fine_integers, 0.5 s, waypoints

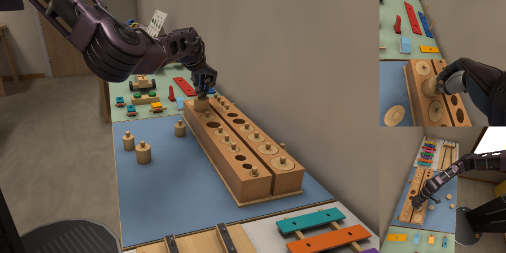R 497 -279 122, 2 -2 -100, 99 17 1, 4, tips 13 31 105, 20 48 105, 6 47 106, -9 36 47, -18 35 43. Base. Camera -116 -827 423, 64 62 -45, 70 -72 -1
49736,-27929,12245,20064,23838,-42,428,1326,3065,10490,2007,4783,10544,582,4723,10592,-891,3600,4713,-1817,3466,4293,0,0,0

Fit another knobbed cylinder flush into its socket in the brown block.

49756,-27971,10984,20054,23842,-30,0,1383,4370,9984,1856,4178,10316,513,4052,10267,-908,3620,4677,-1784,3465,4296,-9,-11,0
